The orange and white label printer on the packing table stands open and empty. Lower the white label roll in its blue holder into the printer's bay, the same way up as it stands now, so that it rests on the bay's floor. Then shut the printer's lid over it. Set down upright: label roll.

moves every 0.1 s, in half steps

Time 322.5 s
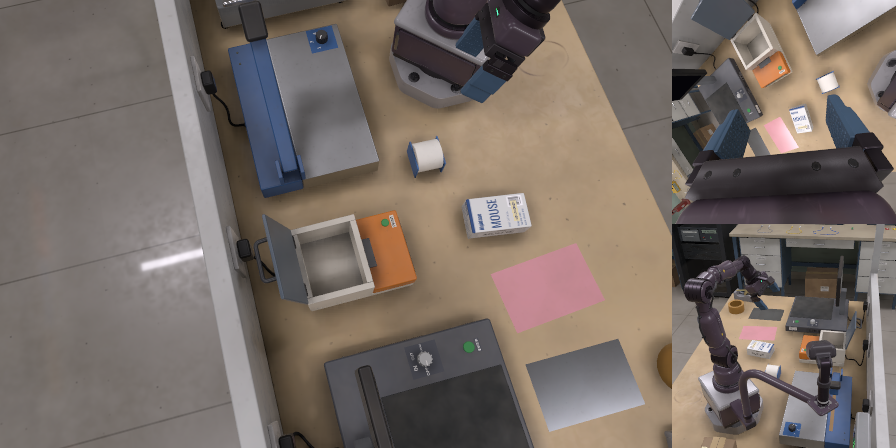C573 R552670360457586474504531595094e562619447

hold
R498508494496502499500
R496520487492506500500
R496534478485510498500
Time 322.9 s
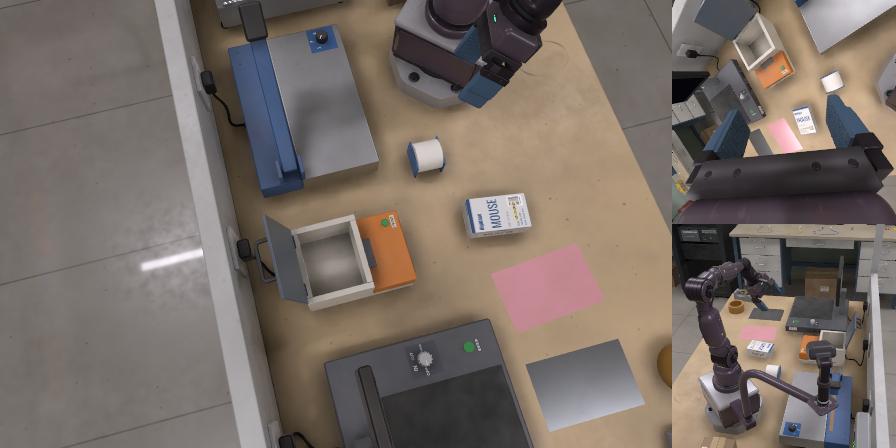C573 R551673358456585471507535593094e562618446

R494546471478514496500
R492562465473518491500
R490572463467522486500
R491584467464526477500
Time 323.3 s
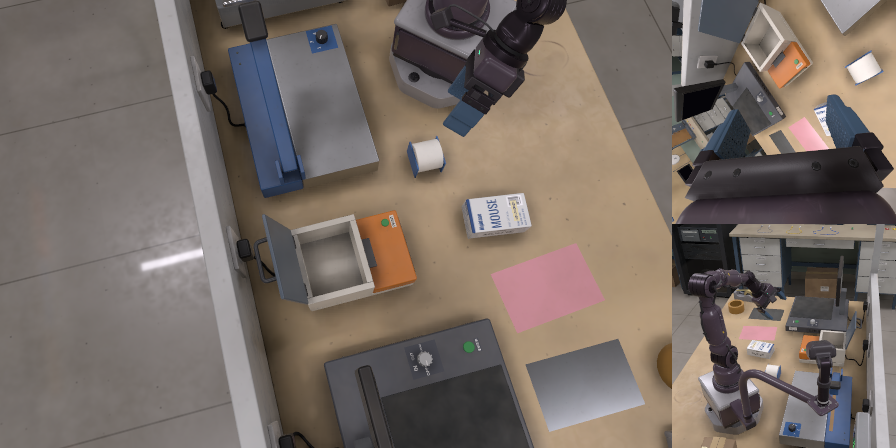C573 R549685352457582461520550584094e563618440

R492592473464528467500
R498600484469532457500
R501606498475534447500
R505608511486536442500
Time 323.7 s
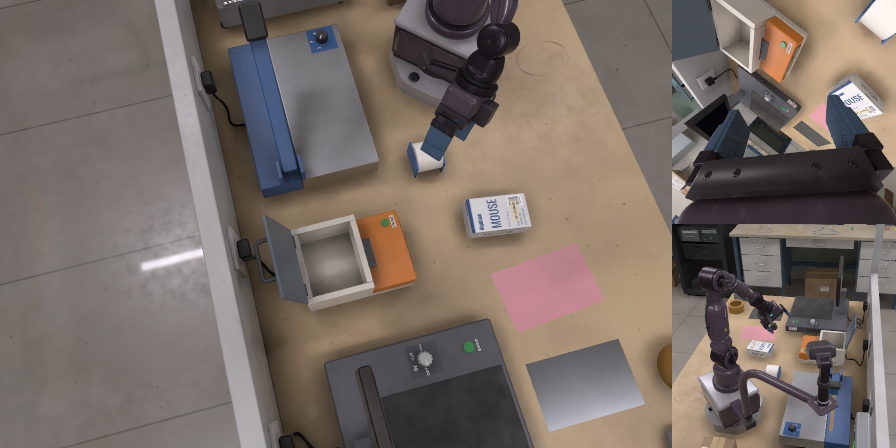C573 R549706348472583451554556563094e563617429

R508606523496538443500
R508600529504538447500
R510592535510536454500
R510582535516532460500
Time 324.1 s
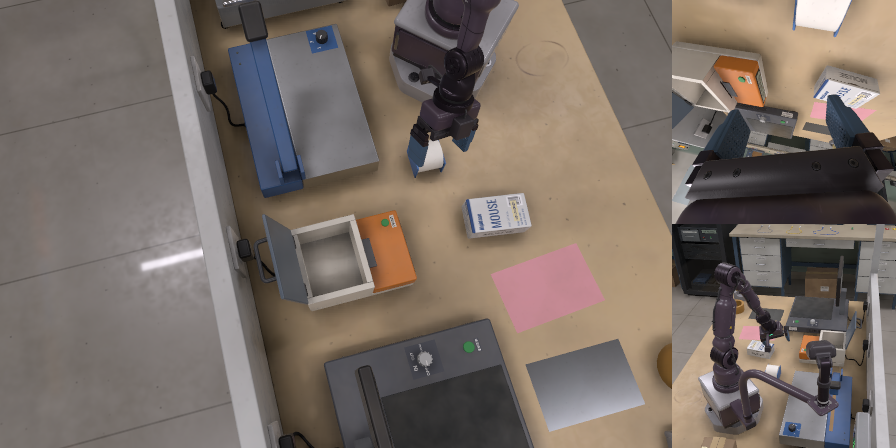C573 R551729355495591459588523541094e559620414

R509572533518528468500
R506560529518524476500
R507550525516518483500
R504538520513512488500
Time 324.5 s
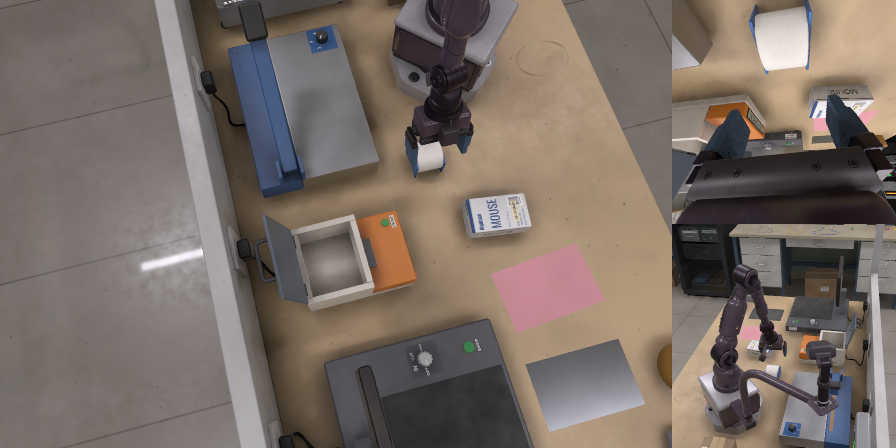C573 R552742361505595470596504528094e549624403

R502526514508508491500
R500514508505506496500
R501506504
hold
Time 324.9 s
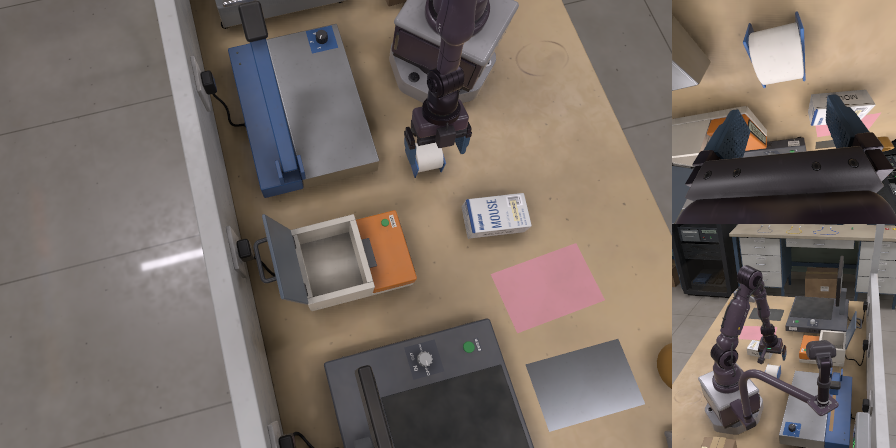C573 R552744362507596473597500524094e547627399

hold
R501504502
R500522506499498496500
R501542510496498493500
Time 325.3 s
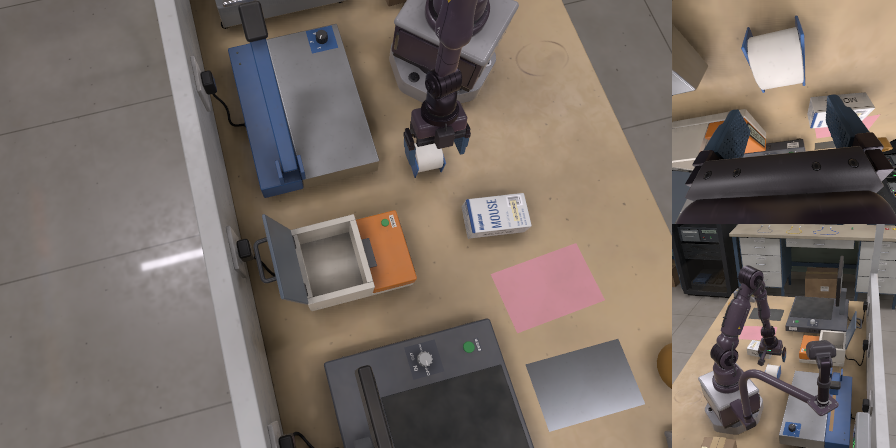C573 R552746363508596473597499525094e548628397

R500558515495500495500
R497566518494500500488
R494558516494500502500
R495542512492502502500
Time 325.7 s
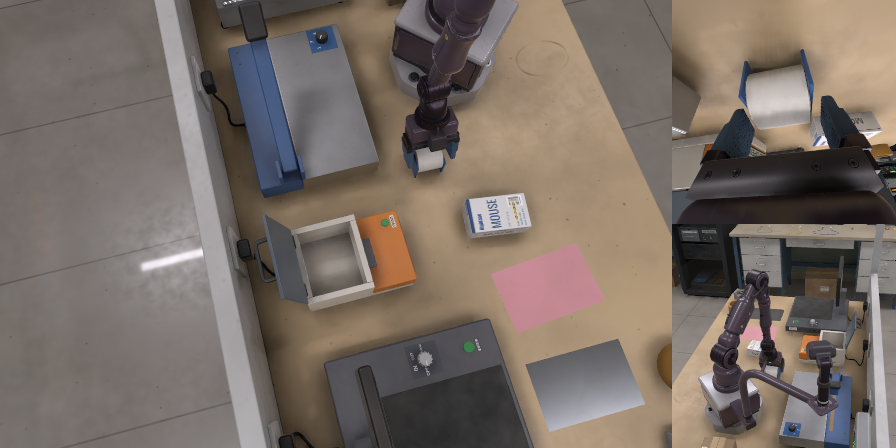C573 R552760366509594468597499525082e552638381

R497522505
R499508502
hold
R500500500501500502460
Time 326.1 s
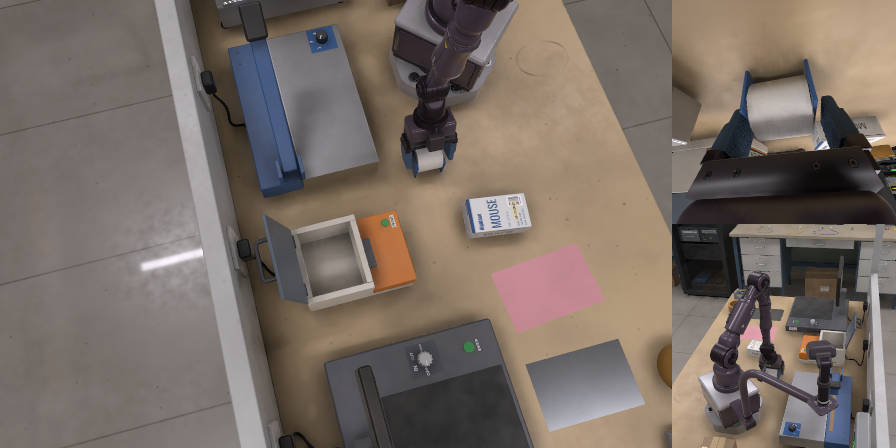C573 R551762367509594467597500524082e553642377

R502500499501500502460
R502500499500500500460
R500500500500500500490
R500500500500500500490
R500500500500500500490
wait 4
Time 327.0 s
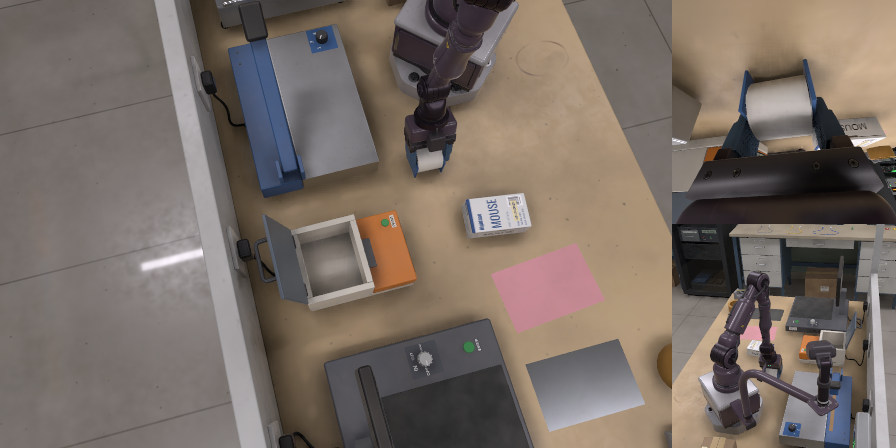C573 R552762367508594467597500524064e554642377

R498482492
R495462483
R490444474499508498500
R484432467499518498500
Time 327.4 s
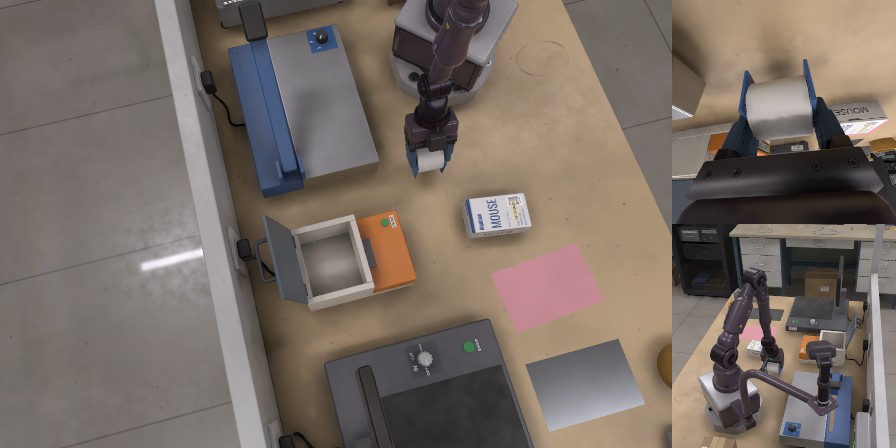C573 R550753363507594466598499520064e552635385

R479426462500528500500
R476428459500534500500
R474436460500536500500
R472442460500536500500
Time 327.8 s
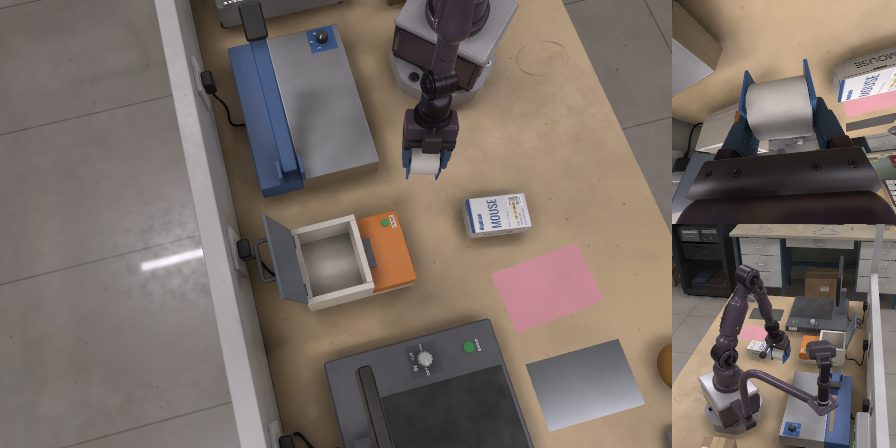C573 R545739354499594466600500496064e549625401

R472450460500536500500
R470456461500536500500
R468460461500536500500
R466464460500536500500
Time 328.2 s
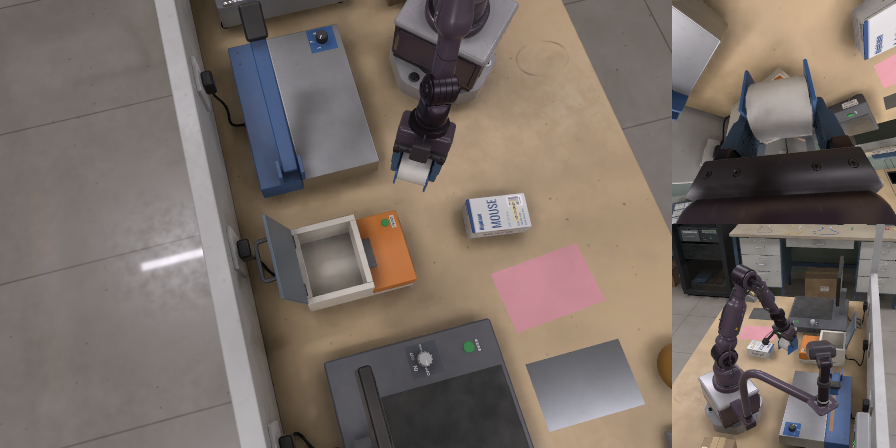C573 R538729346490594468595500469064e548623406

R465470458500536500500
R463474458500536500500
R461480459498536501500
R461482457498536501500
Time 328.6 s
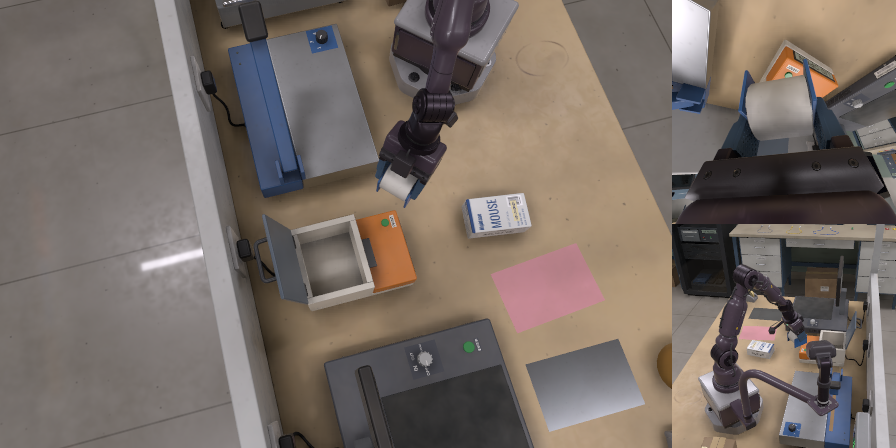C573 R531725338483594471585500447064e549624403

R461486457500538500500
R458490456500538500500
R456494456500536500500
R456496454500536500500
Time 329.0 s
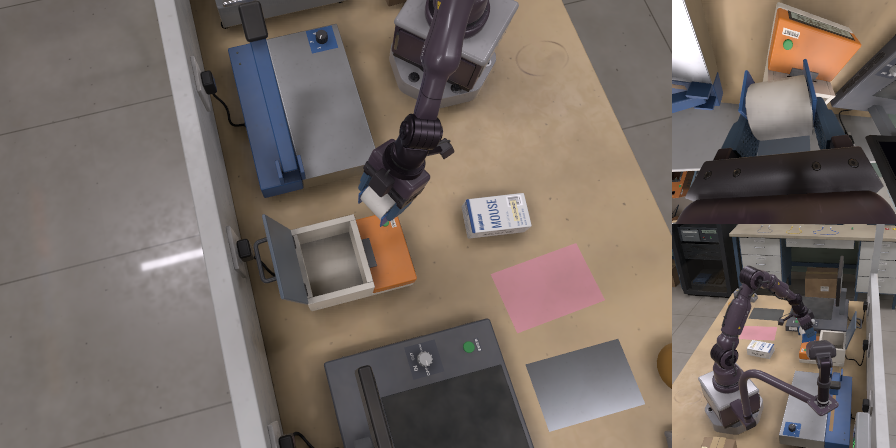C573 R521722327475594478565500424064e548628395

R455500452500536500500
R453504451500536500500
R448508448500536500500
R447512444500534500500
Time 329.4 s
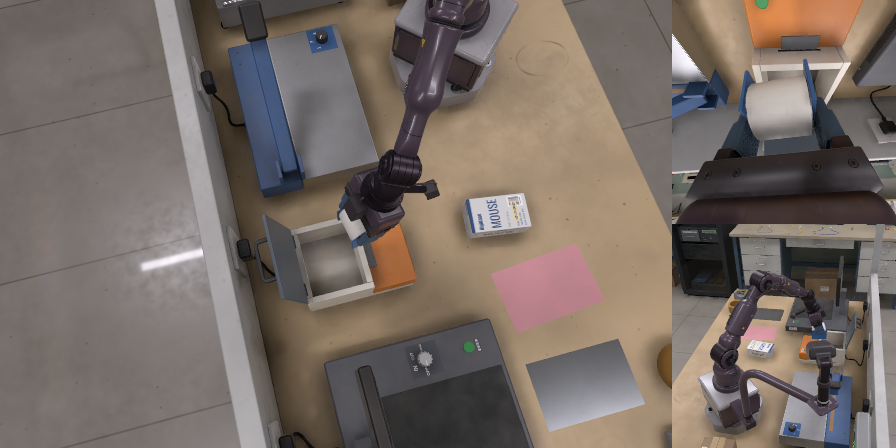C573 R511724316470595486542500409064e545637385

R449514446499532502500
R453516451499526502500
R462516461500514500500
R471512473
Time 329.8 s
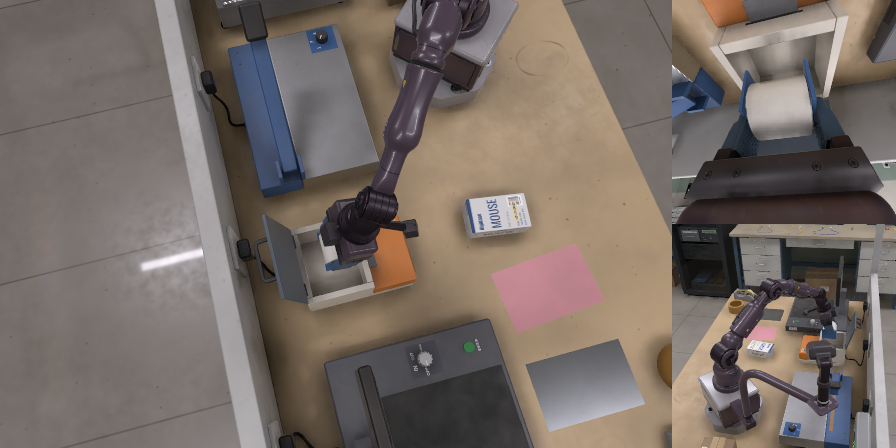C573 R502727306468594492527500404064e541648375

R485506485
hold
hold
hold
R491516498
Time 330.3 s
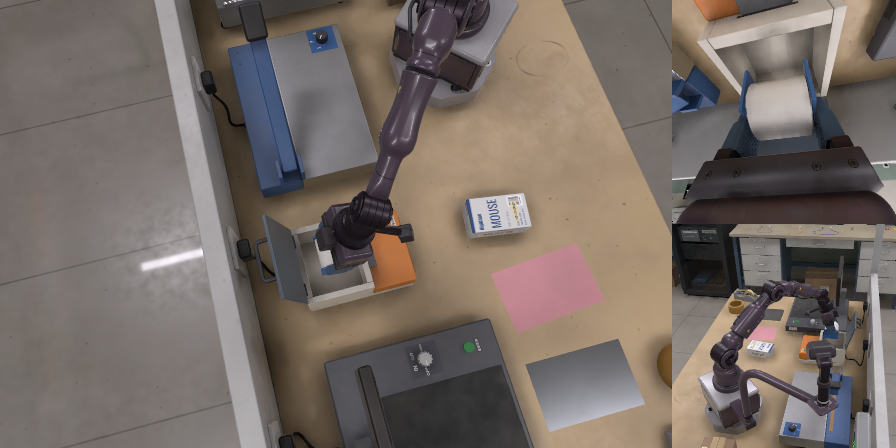C573 R501728305468594491527500404064e540651374

R485536498
R485556500
R492566500498502501500e485534485
R496572501
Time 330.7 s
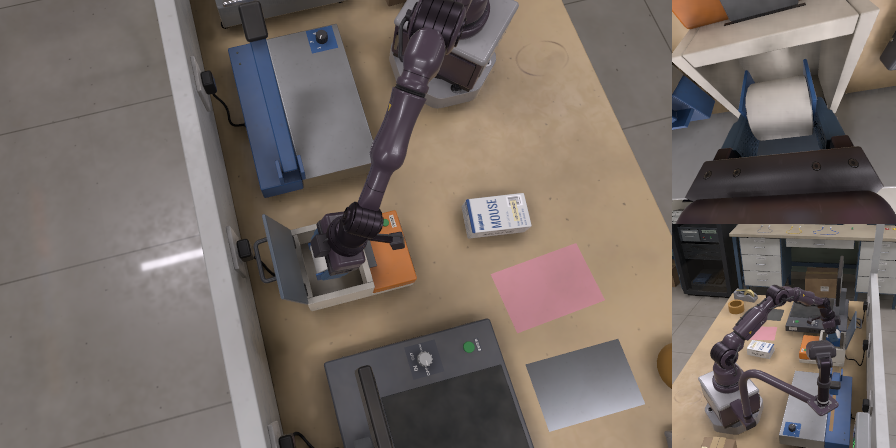C573 R498741305468594491526500404064e538657371

R500568500
R501556498
R500546500
R500536500
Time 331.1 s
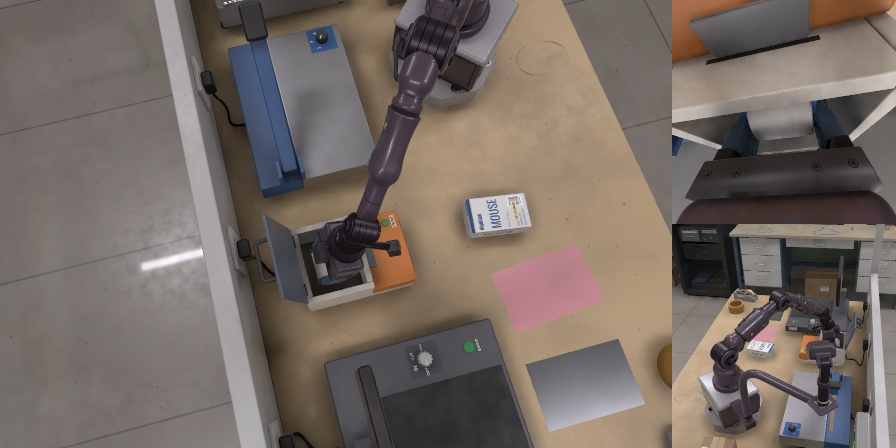C573 R498752305468594491527500404064e537664368

R500526500500500500512
R500512500
hold
R500502500
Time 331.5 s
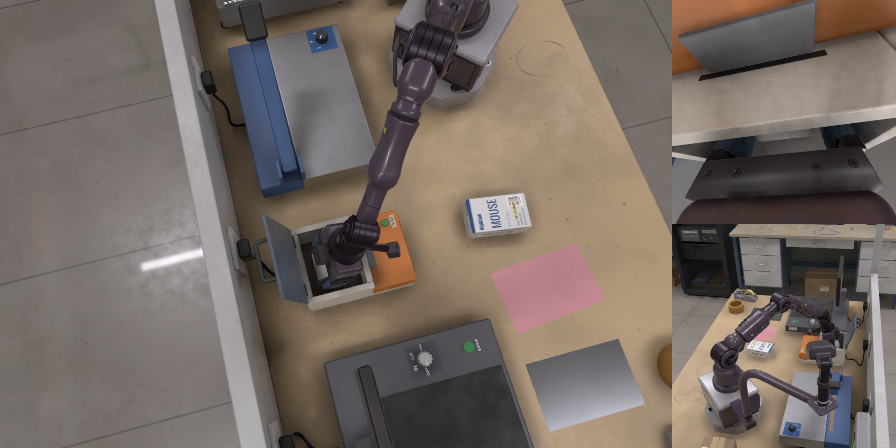C573 R498755305468594491527500404076e536666367

hold
hold
hold
R500478500
R500456500
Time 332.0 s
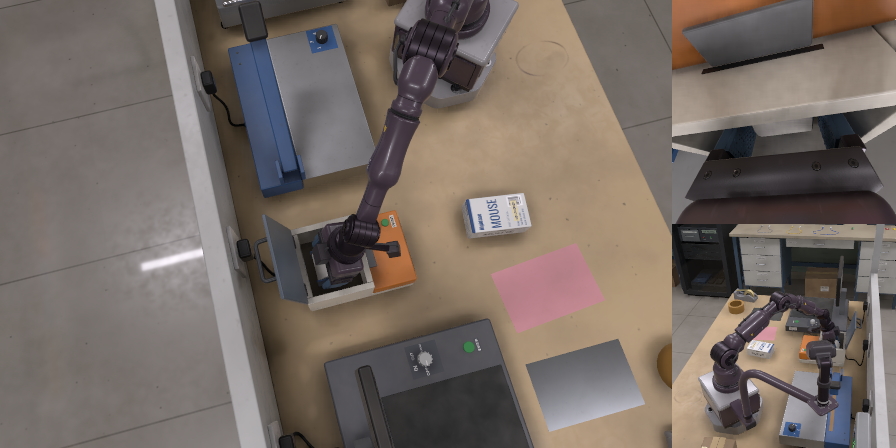C573 R498752305468594491527499404076e537665367

R500432500
R498416501
R493402498498500509500
R486398496497500518500
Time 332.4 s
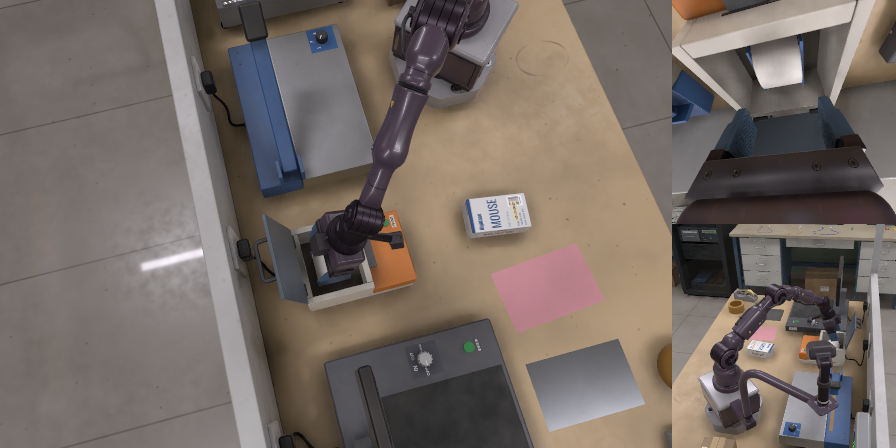C573 R497736305466593490527500404076e538656371

R477402494493500527500
R471410492490500532513
R466418491491500536500
R459422489491500536511
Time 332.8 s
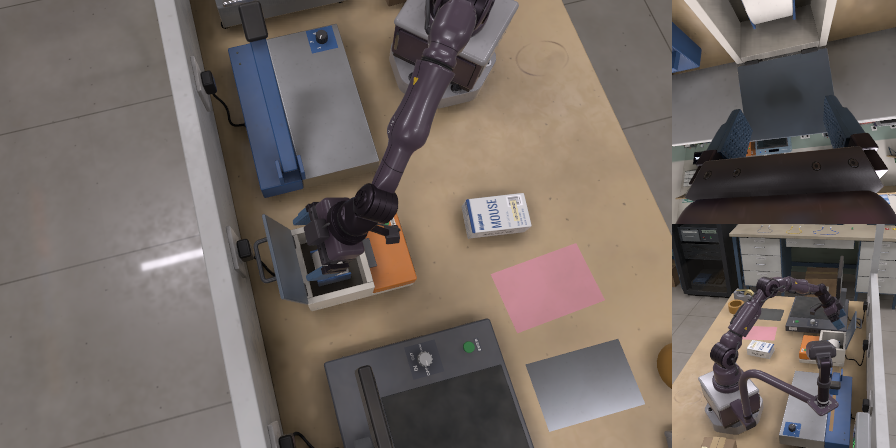C573 R490715303443581484527500404094e545648374

R454426486492500531500
R448434486493500525500
R442450485496500514500
R435466485500500506500
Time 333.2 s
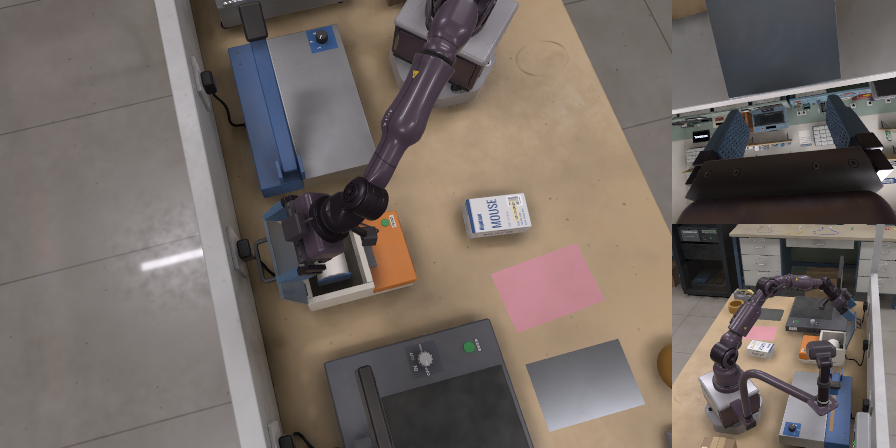C573 R480703300432571481527500404094e546648374

R432490482
R436516481
R448540486
R466554491
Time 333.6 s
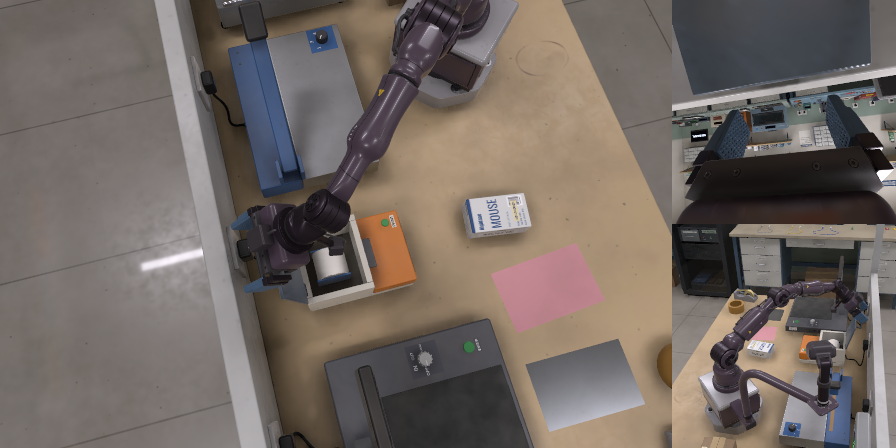C573 R467705297432571482526500404094e537658370

R482552495
R493540498
R499522498
hold
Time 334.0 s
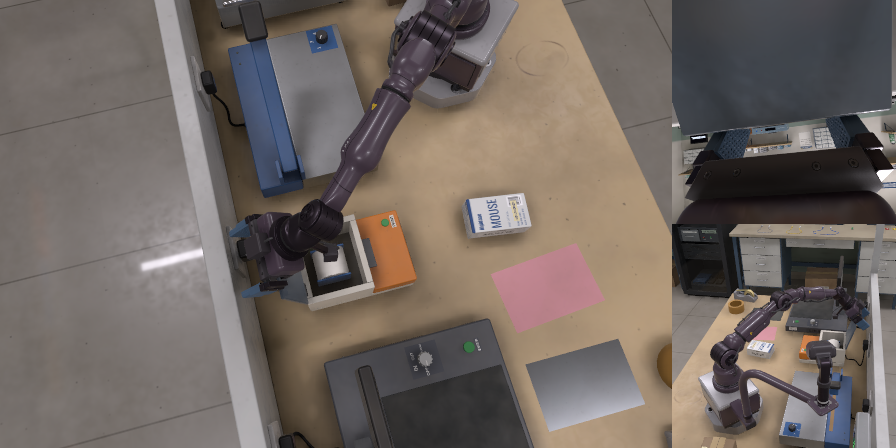C573 R465713296432571481527500404094e535663369

R500500500
hold
R502500501
R516498504
R529498508498500501497
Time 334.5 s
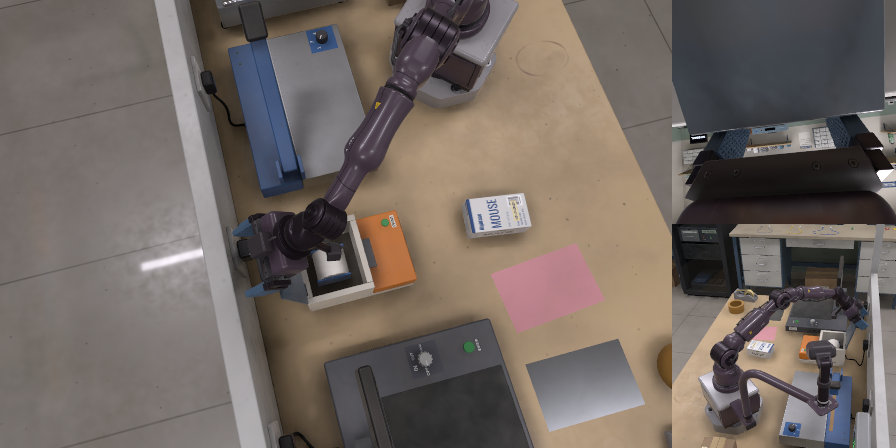C573 R467713296432571481527500404092e536662369

R539498512e524462510
R541502511499500498497e524466510
R541506511e527474507
R541508511500500500497e528476504
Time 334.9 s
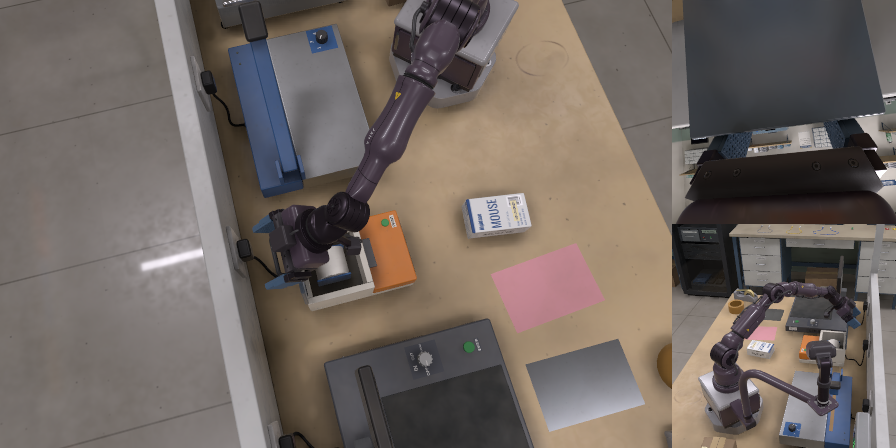C573 R475713299432571481527500404085e542655371

R541506511e529478506
R540504509500500500497
R540504509
R539504512499502502497
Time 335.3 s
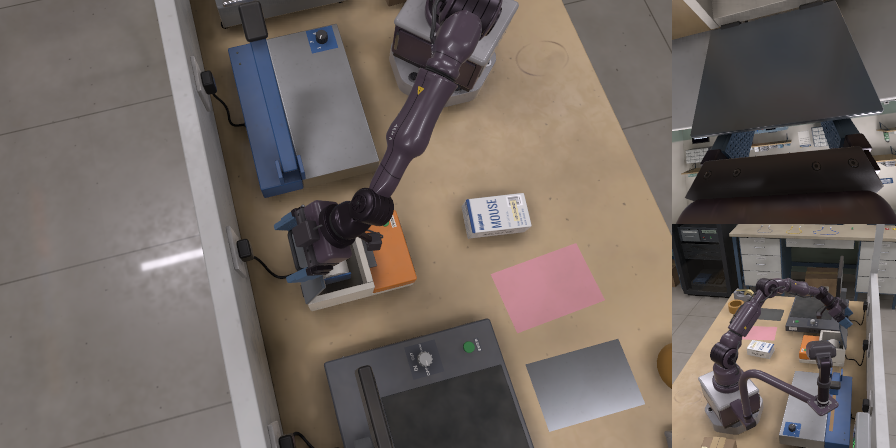C573 R483714301432570480527500404082e548650372

R541508511
R543512511499500502497
R548522514499500504500
R556532513499500504497
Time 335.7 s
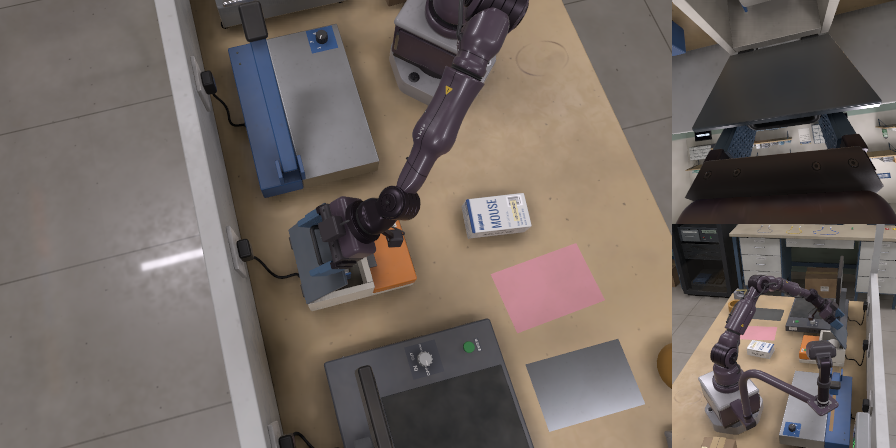C573 R492717304430568480527499404078e556647372

R556540513499500504500
R551548512499500504500
R544554510
R538556510501500502500
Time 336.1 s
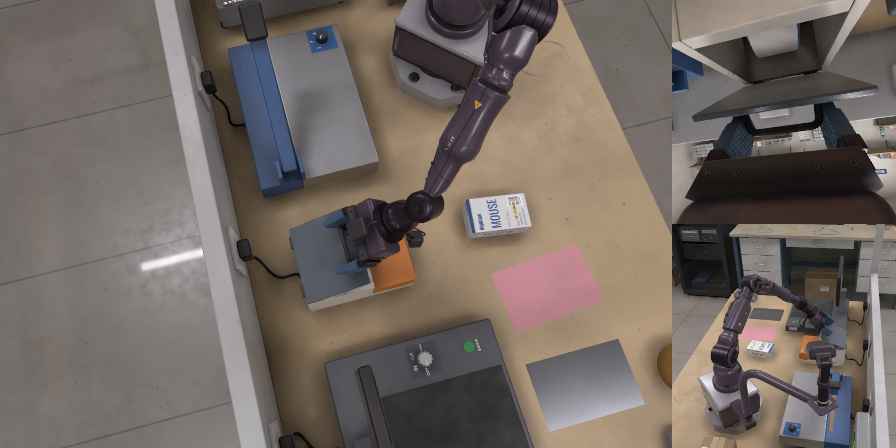C573 R503727307428566479527499404078e566650370

R529548506501500504500
R520540505
R515532502500498500500
R511528501500498500500
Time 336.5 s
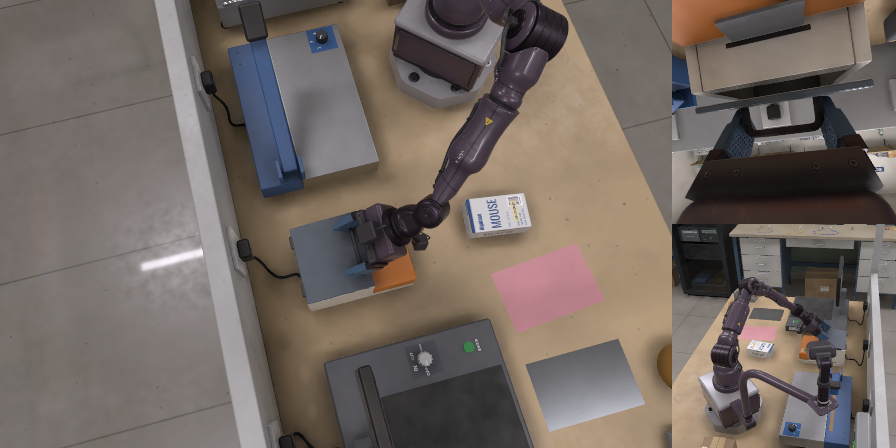C573 R507737308426564479527500404078e571656367

R509518502
hold
hold
R506500500499500498517
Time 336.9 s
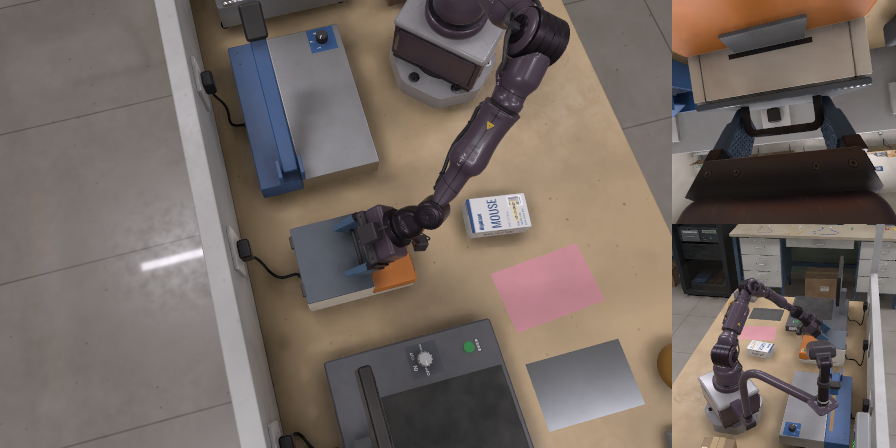C573 R507738308426563479527500404077e572658366

hold
hold
hold
R500498500
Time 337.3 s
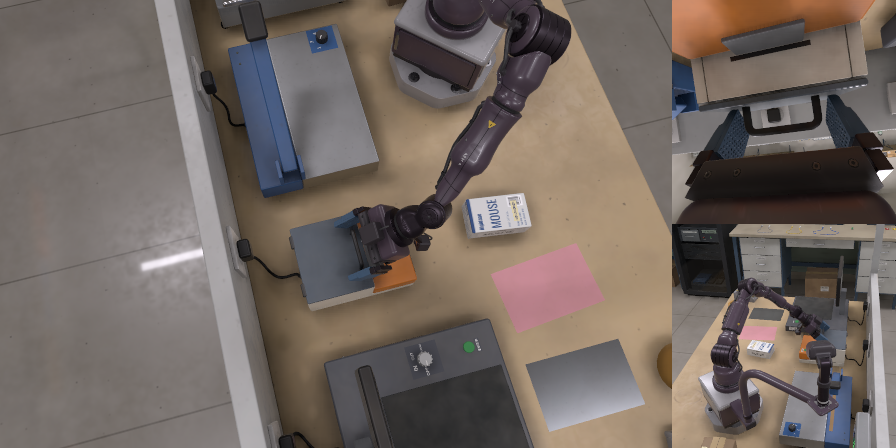C573 R508738308426564479527500404094e573657367

R507482502
R516460504
R531438508
R543424511
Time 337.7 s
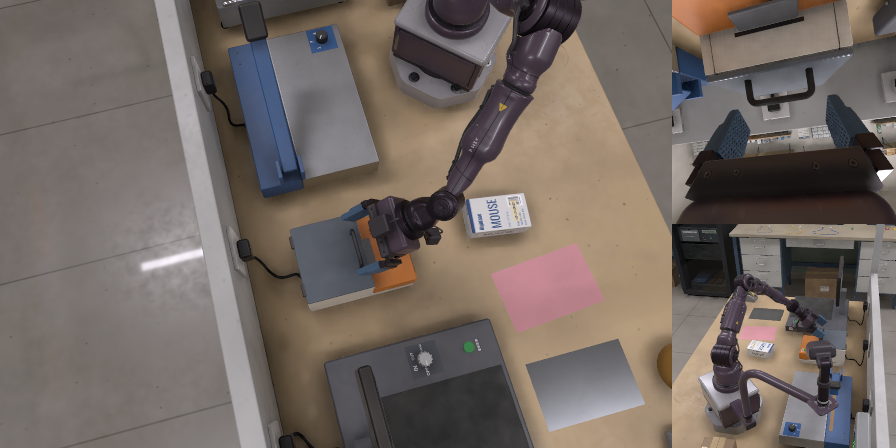C573 R513728309426564479527499404094e574651371

R551418512
R552422514
R546436514
R534452509
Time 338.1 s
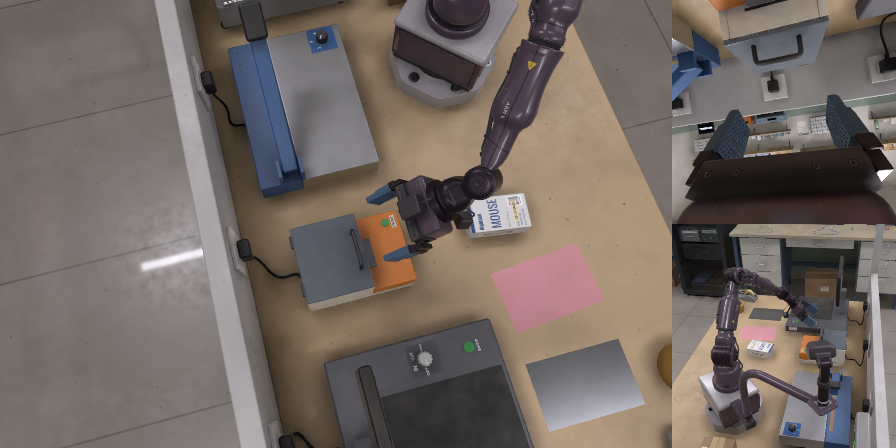C573 R523713312426564479527499404094e577640381

R520474505
hold
hold
hold
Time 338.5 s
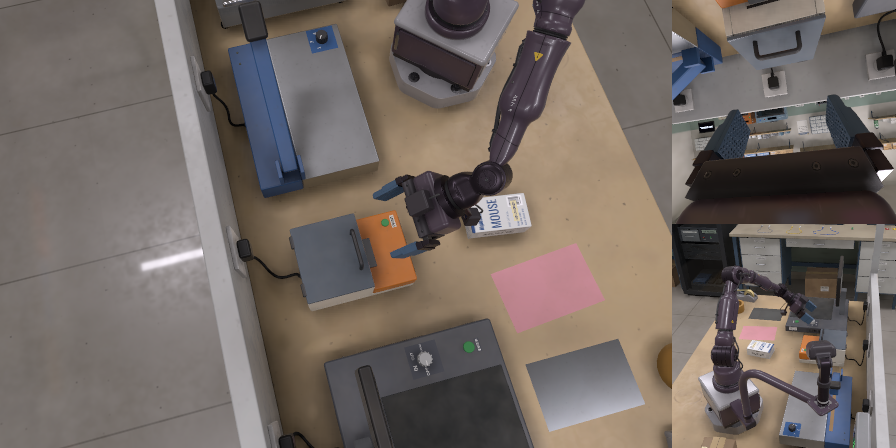C573 R525711312426564479527500404094e578638383

hold
hold
hold
hold
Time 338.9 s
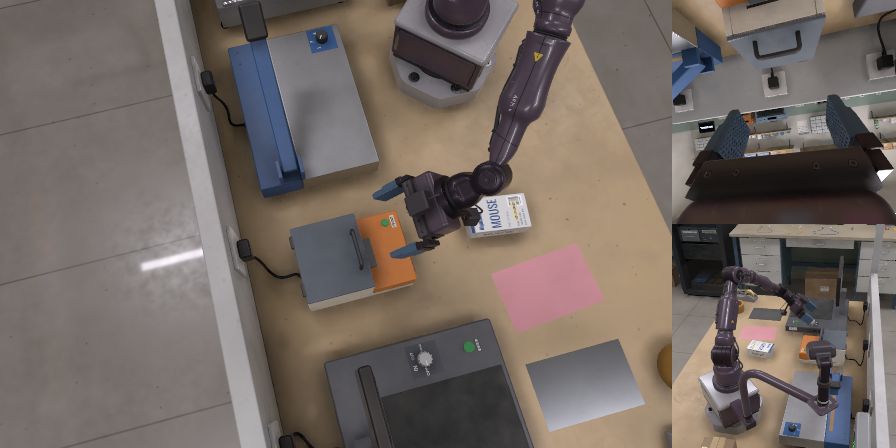C573 R525711312426564479527500404094e578638383

hold
hold
hold
hold
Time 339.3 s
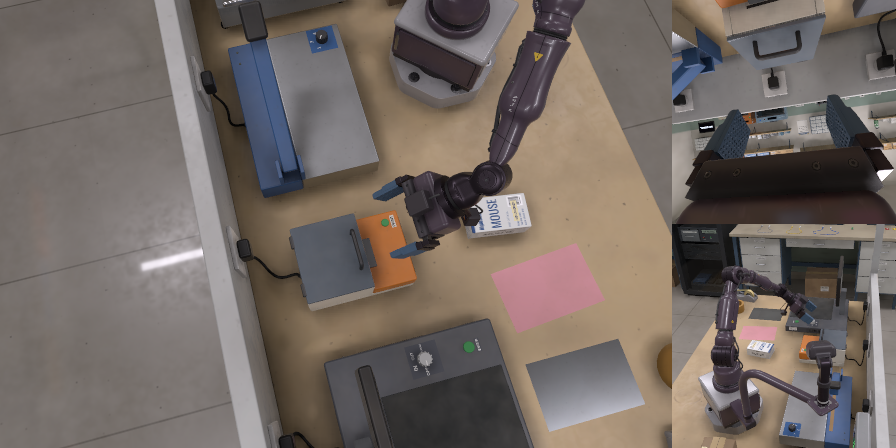C573 R525711312426564479527500404094e578638383

done
